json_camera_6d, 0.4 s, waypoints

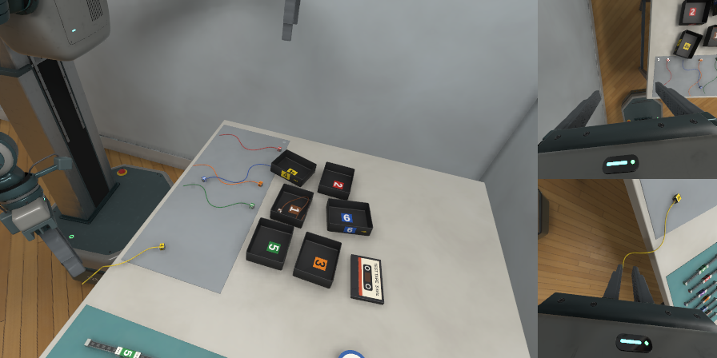R -393 175 659, 24 83 50, 61 27 -75, 22. L 61 -429 914, -7 72 69, -19 67 -72, 128. Camera 1397, 7 -72 -69
{"right": {"position": [-0.393, 0.175, 0.659], "rotation": [0.758, -0.481, 0.441, 0.607, 0.273, -0.746], "gripper": 0.022}, "left": {"position": [0.061, -0.429, 0.914], "rotation": [0.980, 0.180, -0.085, -0.185, 0.667, -0.722], "gripper": 0.128}}

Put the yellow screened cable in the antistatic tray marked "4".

{"right": {"position": [-0.408, 0.195, 0.684], "rotation": [0.692, -0.624, 0.363, 0.351, -0.148, -0.925], "gripper": 0.022}, "left": {"position": [0.061, -0.428, 0.914], "rotation": [0.980, 0.179, -0.086, -0.185, 0.667, -0.722], "gripper": 0.128}}
